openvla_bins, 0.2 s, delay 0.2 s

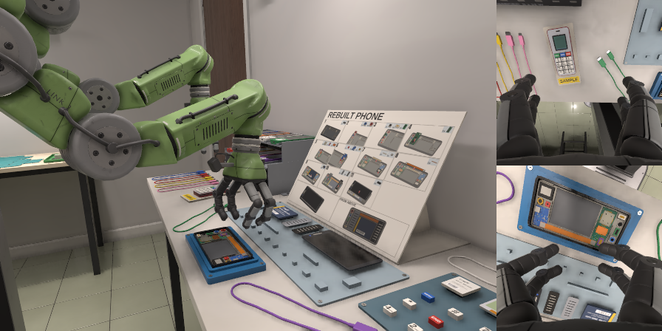R -15 120 691, -7 99 8, -68 -11 73, 55, tips 18 -36 136, 18 35 136, -18 38 139, -18 -35 136. L -138 -60 1005, 5 98 20, 36 17 -92, 126, tips 18 74 147, 18 -74 147, -18 -74 147, -18 74 147. Base. Camera 303, -5 -98 -19

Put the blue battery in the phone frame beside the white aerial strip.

138 125 143 129 101 121 107 128 128 130 128 126 127 128 126 129 128 130 128 128 128 128 128 128 128 255 128 128 128 128 128 128 128 128 128 128 128 128 128 128 128
